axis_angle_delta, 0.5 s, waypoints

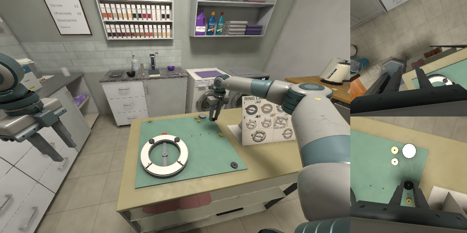R 692 -441 925, 0 0 -100, 0 -100 0, 31. L 471 272 1091, 0 0 -100, 94 -34 0, 44. Base. Camera 140 -23 1417, 78 -21 -60, -26 -97 0

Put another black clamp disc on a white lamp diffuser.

right position: -11.8 15.2 1.2; rotation: 0.29 0.95 0.14 0.3; gripper: 0.0
left position: 0.0 0.0 0.0; rotation: -0.99 -0.13 0.00 0.1
base: 0.0 0.0 0.0
